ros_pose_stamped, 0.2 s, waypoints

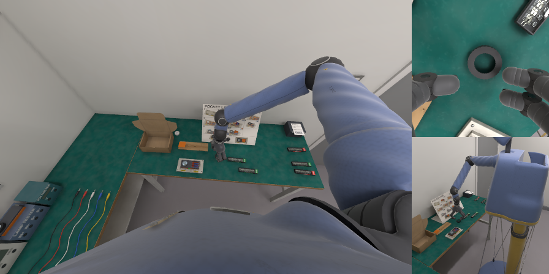R 586 -128 44, 0 2 -100, -94 -33 0, 49, tips 0 -36 159, 15 35 160, -15 35 161. Base. Head -5 55. Camera 129 -12 934, 57 -5 -82, -9 -100 0
pose: {position: {x: 0.5862, y: -0.1284, z: 0.0444}, orientation: {x: -0.816, y: 0.578, z: 0.005, w: 0.006}}
gripper: {position: 0.0486}
thumb: {thumb_x: 0.0000, thumb_y: -0.0363, thumb_z: 0.1592}
index: {index_x: 0.0152, index_y: 0.0346, index_z: 0.1604}
middle: {middle_x: -0.0152, middle_y: 0.0350, middle_z: 0.1608}
base: {forward: 0.0000, left: 0.0000, turn_left: 0.000}
head: {pan: -0.087, tilt: 0.960}

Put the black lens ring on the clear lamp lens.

pose: {position: {x: 0.5885, y: -0.1423, z: 0.0328}, orientation: {x: -0.837, y: 0.547, z: 0.002, w: 0.002}}
gripper: {position: 0.0485}
thumb: {thumb_x: 0.0000, thumb_y: -0.0369, thumb_z: 0.1591}
index: {index_x: 0.0152, index_y: 0.0349, index_z: 0.1605}
middle: {middle_x: -0.0152, middle_y: 0.0346, middle_z: 0.1610}
